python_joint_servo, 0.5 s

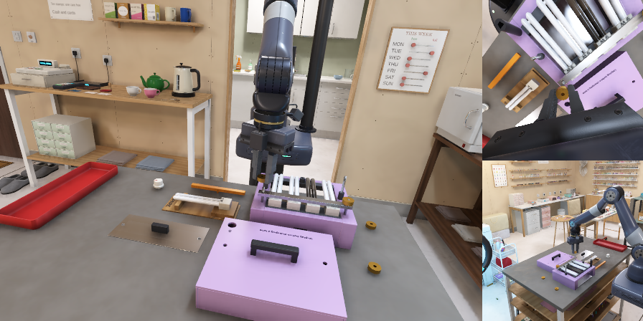R joints -5 39 84 0 57 -150, 527 39 1015, -1 -1 -100, 42 91 -1, 23. Torso joints 591. Base. Camera 1094 84 1290, -91 -16 -39, -20 98 6
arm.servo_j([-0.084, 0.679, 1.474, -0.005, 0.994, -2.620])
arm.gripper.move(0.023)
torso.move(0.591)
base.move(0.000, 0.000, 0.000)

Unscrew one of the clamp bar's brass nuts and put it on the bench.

arm.servo_j([0.025, 0.848, 1.235, -0.004, 1.058, -1.978])
arm.gripper.move(0.018)
